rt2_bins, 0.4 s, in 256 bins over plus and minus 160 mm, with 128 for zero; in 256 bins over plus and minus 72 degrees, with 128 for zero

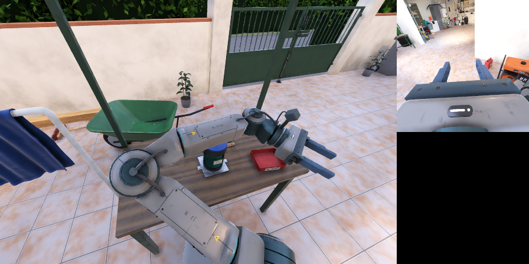R 270 -153 435, -49 -85 -16, -86 50 -3, 63. Base. Head 7 42. Camera 6 160 751, 73 9 -67, 12 -99 0

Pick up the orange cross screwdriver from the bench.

0 176 205 114 137 127 133 110 128 128 128 128 128
